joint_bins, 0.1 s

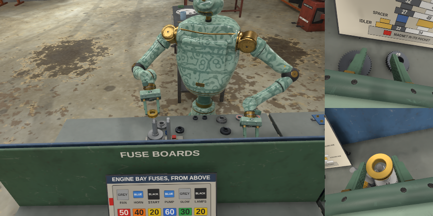R joints 37 37 -39 111 54 -67 -141, 559 -144 262, 72 41 -56, 48 -88 -3, 55. L joints -6 60 -39 118 -5 -66 -67, 387 369 80, 79 22 -58, 29 -96 3, 52. Torso joints 455. Base. Camera 1419 330 1018, -72 -35 -60, -40 92 -5

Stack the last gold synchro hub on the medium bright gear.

128 128 128 128 128 128 128 104 120 132 135 124 128 126 142 120 128 128 128 128
